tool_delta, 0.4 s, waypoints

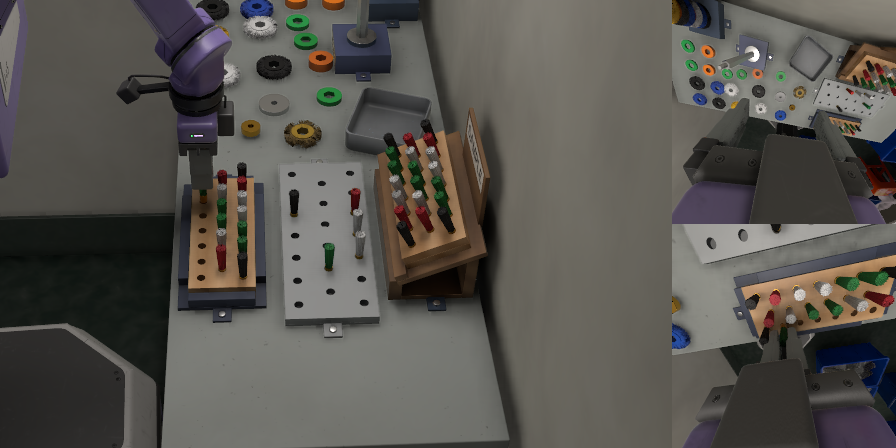R -151 1005 1135, 0 100 -1, 6 -1 -100, 12. L 59 745 1407, 0 100 0, 12 0 -99, 94. Base. Camera 1082, 2 69 72, 100 -3 0

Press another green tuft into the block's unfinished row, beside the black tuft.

R500500514500500500488 L500500500 B500500500
